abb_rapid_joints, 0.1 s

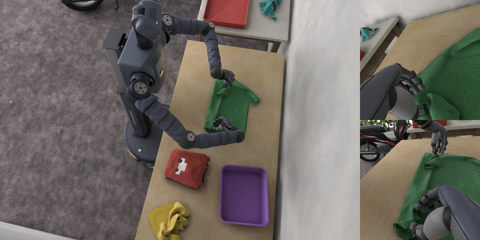R joints 66 28 -93 57 131 -80 -54, 465 -119 828, -66 1 -75, 8 100 -5, 26, tips 15 26 124, 21 67 125, 4 68 125, -13 68 122, -28 70 109. L joints 54 37 -83 109 26 -105 123, 490 191 827, 3 -2 -100, -59 -80 0, 25, tips 15 -27 124, 21 -66 125, 4 -67 125, -12 -67 121, -28 -69 109. Torso joints 718. Base. Camera 469 -887 2382, -13 43 -89, 97 24 -2
T_ROB_R: MoveAbsJ [66.2,27.8,-93.1,57.2,130.9,-80.0,-53.9], vmax, fine, tool0;
T_ROB_R: g_MoveTo 26.5;
T_ROB_R: Set_thumb [15.0,26.1,124.3];
T_ROB_R: Set_index [20.8,67.3,125.3];
T_ROB_R: Set_middle [4.2,67.8,125.3];
T_ROB_R: Set_ring [-12.7,67.7,121.6];
T_ROB_R: Set_little [-27.8,69.7,109.2];
T_ROB_L: MoveAbsJ [53.8,36.7,-82.6,108.5,26.3,-104.7,122.6], vmax, fine, tool0;
T_ROB_L: g_MoveTo 24.8;
T_ROB_L: Set_thumb [14.8,-26.8,124.2];
T_ROB_L: Set_index [21.3,-66.5,125.2];
T_ROB_L: Set_middle [4.1,-66.7,125.3];
T_ROB_L: Set_ring [-12.3,-66.6,121.3];
T_ROB_L: Set_little [-27.6,-68.8,109.3];
Set_torso [718.3];
Set_base [0.0,0.0,0.0];

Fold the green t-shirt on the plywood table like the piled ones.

T_ROB_R: MoveAbsJ [68.3,28.8,-92.9,58.9,130.3,-78.8,-54.4], vmax, fine, tool0;
T_ROB_R: g_MoveTo 26.6;
T_ROB_R: Set_thumb [15.1,25.8,124.3];
T_ROB_R: Set_index [20.9,67.8,125.4];
T_ROB_R: Set_middle [3.7,68.4,125.1];
T_ROB_R: Set_ring [-12.4,67.6,122.2];
T_ROB_R: Set_little [-27.6,69.7,108.8];
T_ROB_L: MoveAbsJ [55.4,39.0,-81.9,111.8,27.1,-104.0,119.3], vmax, fine, tool0;
T_ROB_L: g_MoveTo 24.9;
T_ROB_L: Set_thumb [15.0,-26.8,124.1];
T_ROB_L: Set_index [20.8,-67.0,124.9];
T_ROB_L: Set_middle [4.0,-67.5,125.2];
T_ROB_L: Set_ring [-12.8,-66.9,122.1];
T_ROB_L: Set_little [-27.6,-68.9,109.3];
